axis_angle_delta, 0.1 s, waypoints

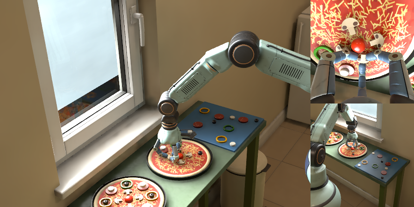R 572 150 17, 1 0 -100, 21 98 0, 22, tips 0 -20 133, 16 9 133, -16 9 133. Base. Camera -81 1436 1097, 42 -76 -50, -89 -46 -5

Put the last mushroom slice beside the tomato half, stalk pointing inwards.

position: 0.0 0.0 -0.1; rotation: 0.26 0.02 0.97 0.6; gripper: 1.6; thumb: 0.0 0.2 0.0; index: -0.3 -0.2 0.0; middle: 0.3 -0.2 0.0
base: 0.0 0.0 0.0
